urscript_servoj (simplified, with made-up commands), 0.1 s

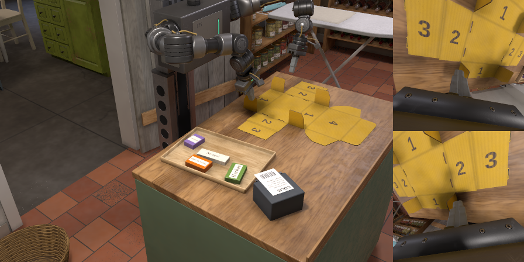R joints 108 37 -104 117 -59 14 -6, 478 -141 104, 0 37 -93, 0 -93 -37, 0. L joints 109 44 -106 117 -60 17 -13, 479 198 104, 0 -37 -93, 0 -93 37, 0. Torso joints 684. Base. Camera 1315 -1429 920, -56 63 -54, 76 65 -4
right: servoj([1.8805, 0.6384, -1.8191, 2.0356, -1.0217, 0.2500, -0.0997])
right: rq_move(255)
left: servoj([1.9018, 0.7765, -1.8492, 2.0403, -1.0472, 0.2949, -0.2328])
left: rq_move(255)
set_torso([0.684])
set_base([0.000, 0.000, 0.0000])

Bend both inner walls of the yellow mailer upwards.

right: servoj([1.9140, 0.6394, -1.8916, 1.9067, -1.1233, 0.2999, -0.2568])
left: servoj([1.9375, 0.7624, -1.9263, 1.9003, -1.1456, 0.3208, -0.3943])
